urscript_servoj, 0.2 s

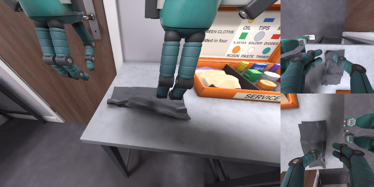R joints 128 34 -117 115 -68 47 88, 345 -20 117, 1 0 -100, -100 1 -1, 26, tips 0 -22 146, 12 21 147, -12 21 147. L joints 116 63 -113 122 -79 58 73, 373 168 122, 0 -1 -100, 100 -1 0, 26, tips 0 22 146, 12 -21 147, -12 -21 147. Torso joints 484. Base. Head 8 42. Camera 191 11 227, 74 10 -67, 14 -99 0
servoj([2.2335, 0.5884, -2.0458, 2.0007, -1.1873, 0.8125, 1.5435]) # right
rq_move(202) # right
set_thumb([0.000, -0.022, 0.146]) # right
set_index([0.012, 0.021, 0.147]) # right
set_middle([-0.012, 0.021, 0.147]) # right
servoj([2.0197, 1.0959, -1.9757, 2.1279, -1.3789, 1.0161, 1.2689]) # left
rq_move(202) # left
set_thumb([0.000, 0.022, 0.146]) # left
set_index([0.012, -0.021, 0.147]) # left
set_middle([-0.012, -0.021, 0.147]) # left
set_torso([0.484])
set_base([0.000, 0.000, 0.0000])
set_head([0.1381, 0.7336])

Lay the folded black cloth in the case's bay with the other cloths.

servoj([2.2242, 0.5870, -2.0395, 1.9913, -1.1910, 0.8195, 1.5067]) # right
rq_move(180) # right
set_thumb([0.000, -0.030, 0.146]) # right
set_index([0.012, 0.029, 0.147]) # right
set_middle([-0.012, 0.029, 0.147]) # right
servoj([2.0186, 1.0977, -1.9760, 2.1248, -1.3778, 1.0173, 1.2635]) # left
set_middle([-0.012, -0.021, 0.146]) # left
